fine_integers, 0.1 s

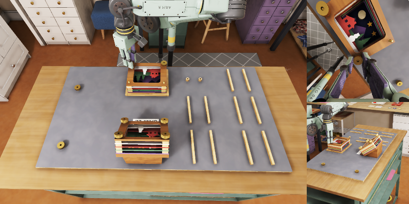R 440 -143 956, 1 0 -100, 69 -72 0, 24. Base. Camera 997 -160 1508, -52 10 -85, 22 98 -2
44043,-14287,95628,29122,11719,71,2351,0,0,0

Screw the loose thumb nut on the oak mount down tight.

44045,-14332,95635,31049,4550,58,1454,-9,3,-1
